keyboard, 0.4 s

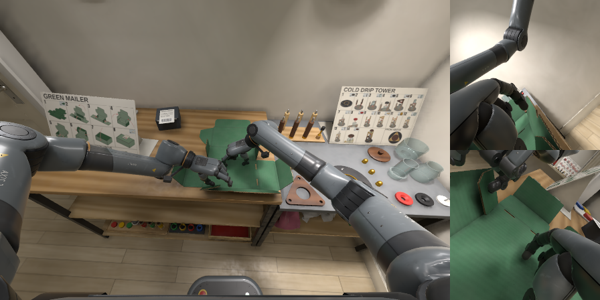R 45 620 466, -2 100 0, -100 -2 5, 42, tips 17 7 118, 27 86 120, 6 44 75, -13 40 66. L -14 561 330, 49 87 -10, -84 50 20, 41, tips 17 -8 118, 27 -86 120, 6 -44 75, -13 -40 67. Base. Head 0 49. Camera 1434, 0 75 66, 100 0 0

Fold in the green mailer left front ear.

R> z3 L> a1 r16 w5 thumb 1 1 0
